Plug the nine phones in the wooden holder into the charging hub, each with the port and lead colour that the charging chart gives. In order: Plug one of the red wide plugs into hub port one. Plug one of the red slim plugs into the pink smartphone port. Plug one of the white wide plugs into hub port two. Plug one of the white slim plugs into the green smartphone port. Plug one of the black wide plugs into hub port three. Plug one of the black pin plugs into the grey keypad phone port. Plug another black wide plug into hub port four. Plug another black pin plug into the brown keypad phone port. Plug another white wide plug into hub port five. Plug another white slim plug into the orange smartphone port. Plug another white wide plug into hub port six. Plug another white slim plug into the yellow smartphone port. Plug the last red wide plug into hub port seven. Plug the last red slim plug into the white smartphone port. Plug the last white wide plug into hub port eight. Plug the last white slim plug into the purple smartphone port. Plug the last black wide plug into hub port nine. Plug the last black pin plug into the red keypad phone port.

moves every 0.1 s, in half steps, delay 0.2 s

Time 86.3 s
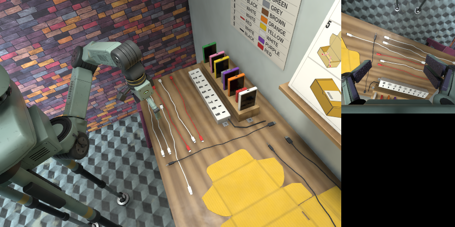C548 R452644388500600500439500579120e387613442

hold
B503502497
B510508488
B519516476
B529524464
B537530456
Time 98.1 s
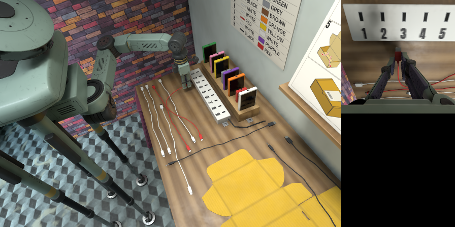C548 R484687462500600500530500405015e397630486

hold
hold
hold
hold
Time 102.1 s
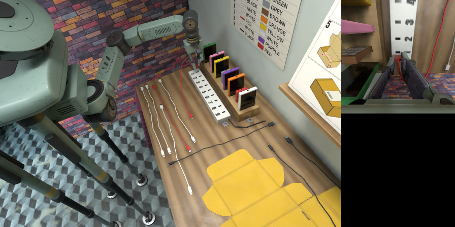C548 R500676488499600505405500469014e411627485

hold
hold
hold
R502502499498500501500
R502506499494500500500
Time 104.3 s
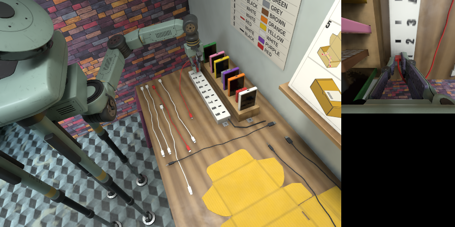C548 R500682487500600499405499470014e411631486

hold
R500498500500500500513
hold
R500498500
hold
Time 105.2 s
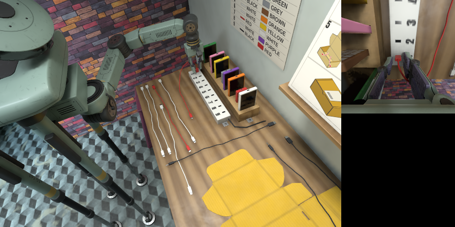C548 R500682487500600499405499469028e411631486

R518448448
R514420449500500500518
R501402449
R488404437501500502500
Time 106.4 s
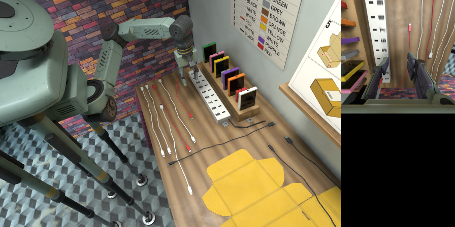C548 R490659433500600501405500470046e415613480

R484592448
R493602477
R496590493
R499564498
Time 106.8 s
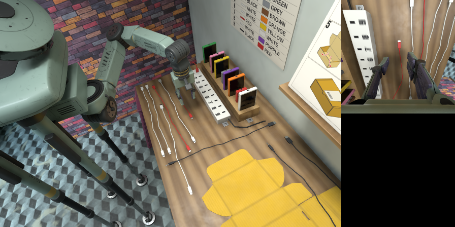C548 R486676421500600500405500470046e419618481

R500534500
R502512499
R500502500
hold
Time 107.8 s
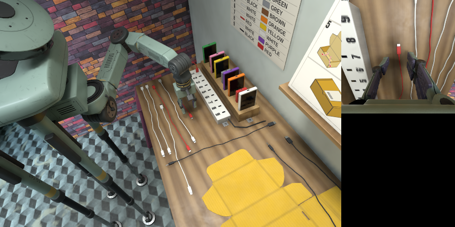C548 R486685421500600500405500470046e419622482

R499526496500494500500
R499516498502496499500
R499508498
R500512500
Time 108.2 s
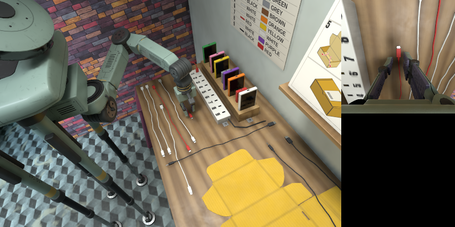C548 R485691420500600500406500465019e420624482

R500520500
R500516500
hold
hold
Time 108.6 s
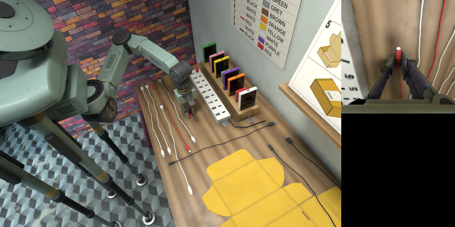C548 R485694420500600500406500465019e421625482

R500500500500500500490
hold
hold
hold
hold
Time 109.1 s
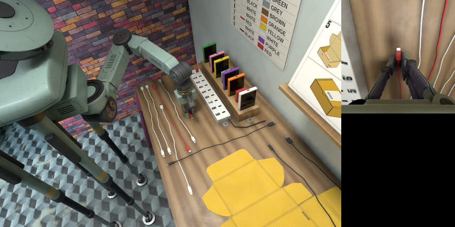C548 R485694420500600500406500465012e421625482

hold
hold
hold
R500474500
R500442500
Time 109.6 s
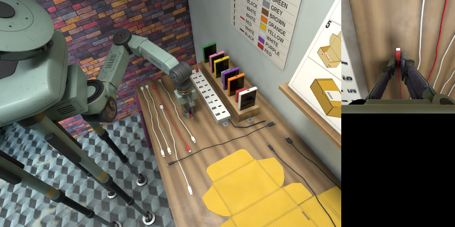C548 R485694420500600500406500465011e421625482

R501406502
R500386506500494500500
R498390525498474501500
R497406549498450501500
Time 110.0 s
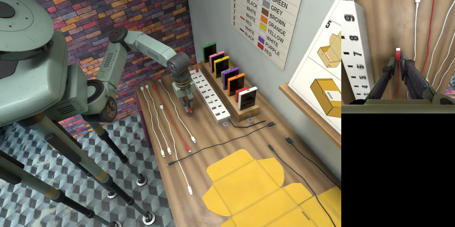C548 R485676420500600500407501463011e418617481

R498442572500428500500e451474497
R499478582501416502500e454502508
R499500588501410502500e454506508
R496502588500412500500
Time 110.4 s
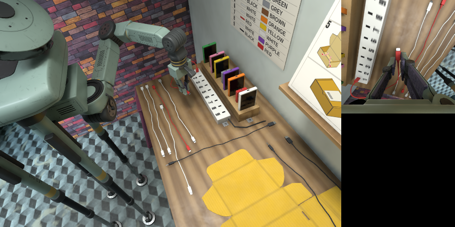C548 R485663434500600500434500425011e409612481

R496500588500412500500
R496504585500412500500e467510504
R496524582501416502500e475526511
R497548576503424500500
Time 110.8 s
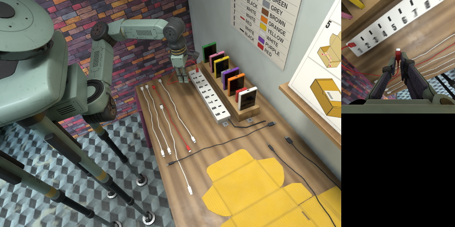C548 R485663452500600499492499400011e400612481

R497576549503450500500
R498596523502476499500
R500588503
R500564500
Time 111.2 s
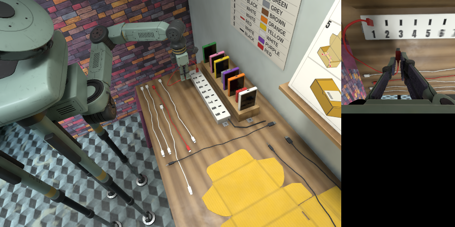C548 R484678463500600499530500405011e396618483

R499534498
hold
R500500500
R500500500
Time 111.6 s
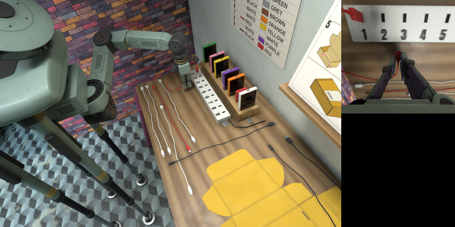C548 R484687463500600500530500405011e396622485

R503502500
R508504504
R515504505
R518502506
R517500504
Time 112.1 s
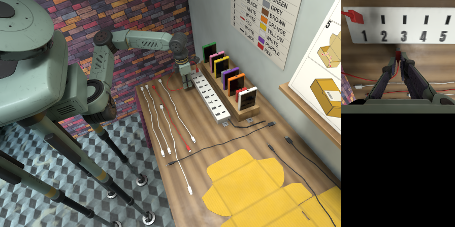C548 R486687463500600500530500405011e398622485

R511492504
R511484504500500500500
R515480505
R518478506
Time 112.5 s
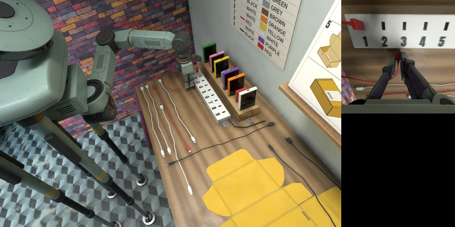C548 R488686464499600499530500405012e400622485

R521482506
R522488507
R523492509
R522494507
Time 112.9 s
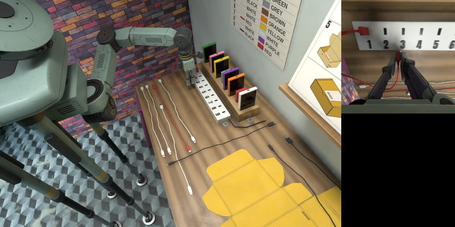C548 R491683465499600499530500405012e403620484

hold
R506496500502500499490
R496482498502502499500
R492462496500510497500
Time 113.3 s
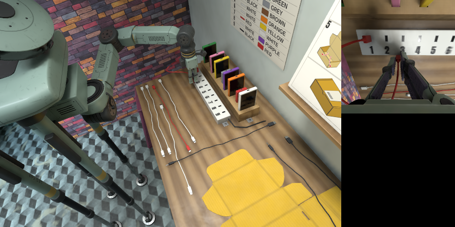C548 R493682466499600500530500405011e405620484

R487446498499536498500
R489436496498562501500
R492432496500580500500
R490428495500588500500
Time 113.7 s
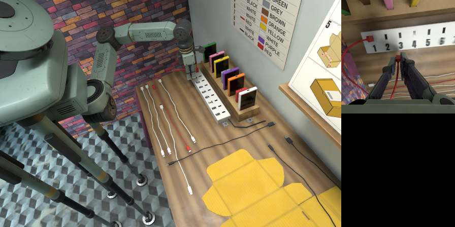C548 R491672465500600500507500400011e403617483

R489426496500592500500
R490428498501590502500
R493428498501592502500
R493428504501590502500e508474491
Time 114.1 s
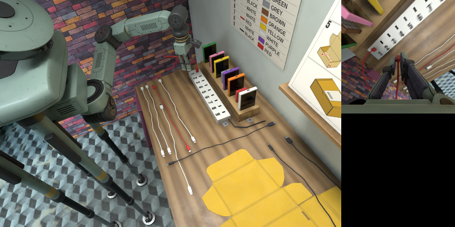C548 R489656464501600500445500416011e403616483

R500424531501584502500e512468487
R512424566501572502500e524474488
R525438597503544503500
R541452610505518503500
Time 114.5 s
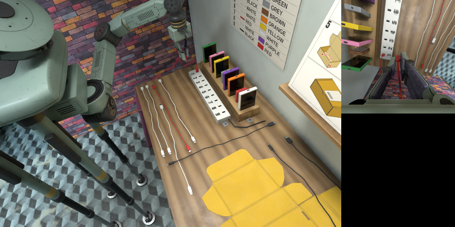C548 R489640471500600500407500462011e406611481

R572462585507504502500
R603468544
R624474497
R623486466
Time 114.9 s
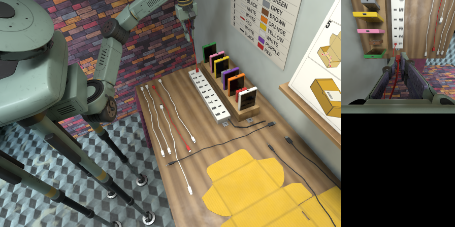C548 R503631487498600502405498470011e423607475

R604512459
R579540467
R544562484
R516566494
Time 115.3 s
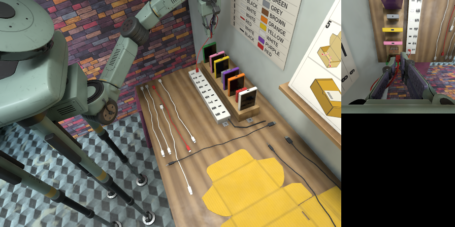C548 R525633480498600503405499470011e444607465

R502562499
R500554500
R500532500
hold
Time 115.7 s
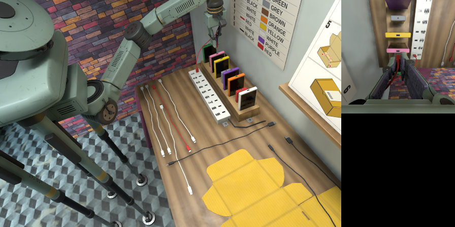C548 R527646479499600504405500470011e442613469

hold
hold
hold
hold
R500500500
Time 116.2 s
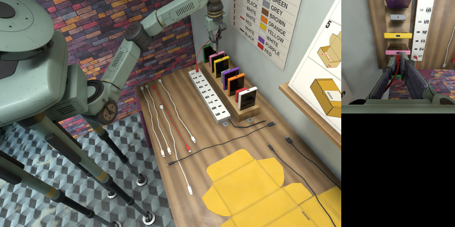C548 R527647479499600503405500470011e442614470

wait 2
R500502500503500500500
R502506499
R502510496503500500500
R502512496
R502510499
R502510499
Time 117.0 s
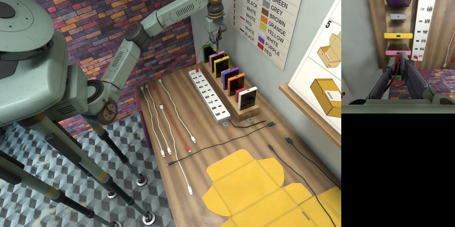C548 R527649479498600505405500470011e442615470

R502512499
R500514500
R500516500
R500520500
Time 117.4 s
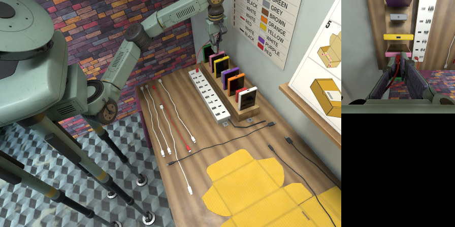C548 R527650479499600505405500470011e442615471

R500520500
hold
hold
hold
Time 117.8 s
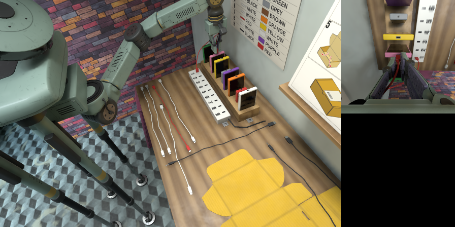C548 R527651479499600505405501470011e441616471

R501506502
R501502502501500502513
hold
hold
hold
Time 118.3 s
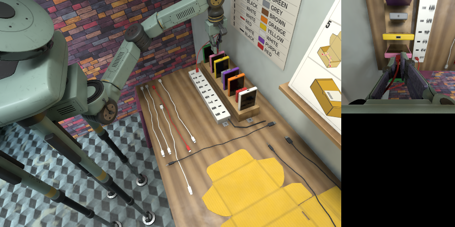C548 R527652479498600506405500470016e441616471

hold
hold
R500470497
R499438496497498500526
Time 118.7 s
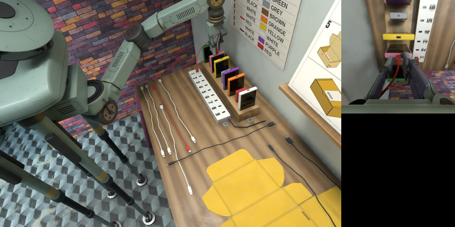C548 R527652479498600506405500470024e441616471

R493404495493490498500
R479396500492476496500
R454434502493448495500
R431482506497420497500
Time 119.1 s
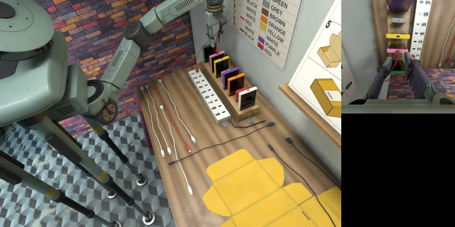C548 R525635478499600502407500462038e443608466

R418514509499406498500
R417522507498404501500
R416524506498404501500
R419522506498404501500
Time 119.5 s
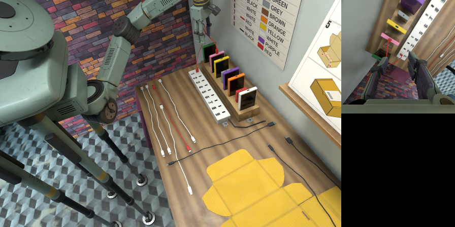C548 R510634480501600501446501416050e426606474

R419522506500404500500
R419522506500404500500
R419522506497406500500e415508512
R419522506497406500500e419522513
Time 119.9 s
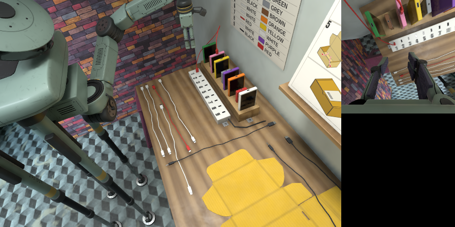C548 R493639481500600501513501401050e407604477

R417524507498406501500e420522508
R419522506498408501500e419516500
R420520505498408501500e422518498
R420520505498408501500e420508489
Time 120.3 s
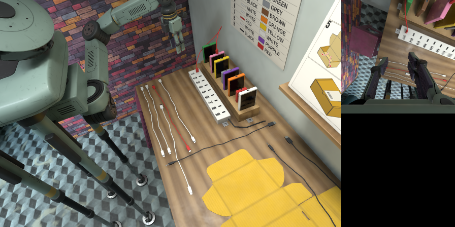C548 R476643483501600501573500432050e389608479

R420522508498406501500e419504482
R419524506500406500500e418502475
R419532506500406500500e417502471
R421548506498410501500e421512472
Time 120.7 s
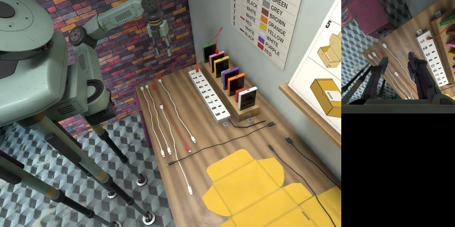C548 R459648484501600501600500492050e372609476

R441578505498432501500e439534486
R467606504500460500500
R486616502500482500500
R494612500
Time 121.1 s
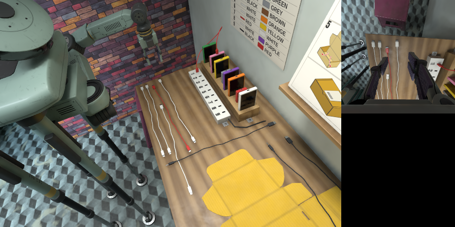C548 R447663485500600501591499541050e358615472

R500592500
R502570499500500500500
R502538499
R500512500
